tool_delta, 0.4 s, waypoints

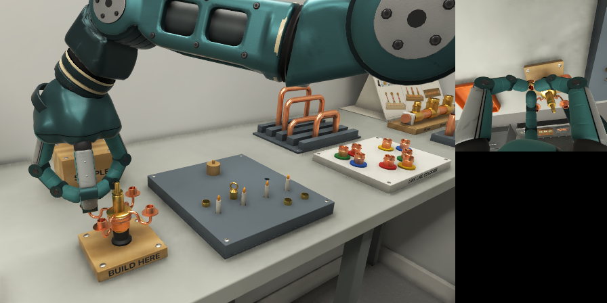R -171 230 397, 0 100 0, 100 0 -9, 11, tips 0 -14 136, 12 7 136, -12 7 136. Camera 286, 1 36 93, 100 -4 0

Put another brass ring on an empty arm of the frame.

R500500500500500500513t500493500i506503500m494504500
